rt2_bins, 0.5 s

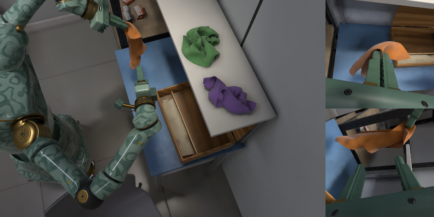R 577 -232 311, 29 93 -24, 8 23 97, 50. L 602 -43 367, 72 -27 -64, -36 -93 0, 3. Base. Camera 434 -704 1144, 18 35 -92, 90 -44 0

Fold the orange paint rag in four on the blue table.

0 139 168 153 144 157 131 155 128 128 128 128 128 128 254 128 128 128
